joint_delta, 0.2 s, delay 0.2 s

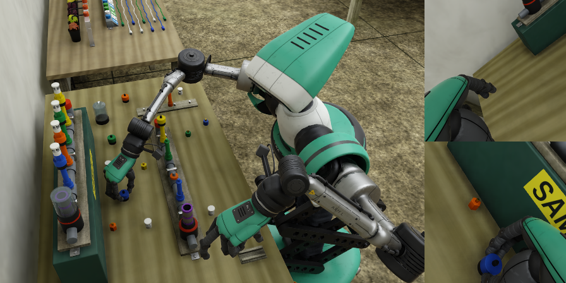R joints 118 31 -103 87 79 -48 33, 662 -30 25, 3 2 -100, 87 50 4, 22, tips 14 25 125, 24 62 126, 6 63 125, -10 40 61, -21 40 56. L joints 52 98 8 111 99 -92 22, 443 399 273, 0 0 -100, -100 0 0, 96, tips 15 12 123, 24 -105 124, 6 -106 125, -10 -40 66, -21 -39 59. Torso joints 115. Base. Camera 612 865 1001, -19 -72 -67, -96 27 -1

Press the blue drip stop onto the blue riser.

R540505508529522467514485t503519495i498489497m500494498r500500497l500501497 L504496497501497497500500t500500500i499500500m500500500r500500500l500500500 B500500500
